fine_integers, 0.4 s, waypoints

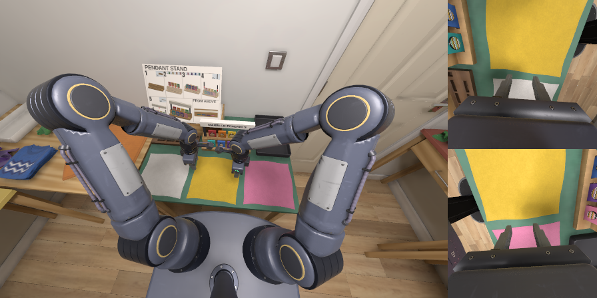R 373 -27 115, 0 0 -100, 100 -7 0, 45. L 396 182 114, 0 0 -100, -100 0 0, 44. Base. Head 5 55. Camera 45 7 759, 57 5 -82, 9 -100 0
37338,-2715,11534,23027,21360,-17,4500,39635,18190,11438,22214,-22180,-5,4356,0,0,0,886,9591

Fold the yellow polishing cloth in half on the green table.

37300,-2284,4971,22240,22198,30,4500,38034,18664,4870,22234,-22178,-4,4356,-16,-2,1,891,9579
